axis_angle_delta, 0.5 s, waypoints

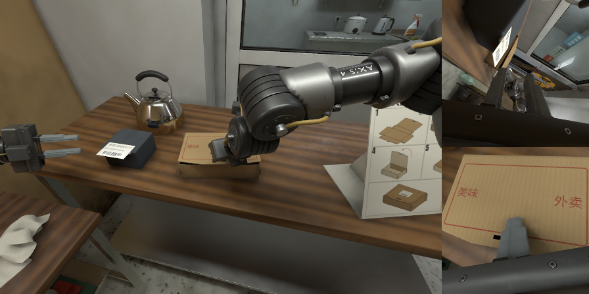R 535 48 88, 59 29 -75, 45 -90 0, 0. L 477 448 127, 52 -83 -21, 34 -3 94, 26. Base. Head 7 39. Camera 135 11 440, 77 9 -63, 12 -99 0

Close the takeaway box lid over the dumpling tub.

right position: -0.7 -0.1 -0.9; rotation: -0.40 0.89 0.20 1.3
left position: 0.0 0.0 0.0
base: 0.0 0.0 0.0
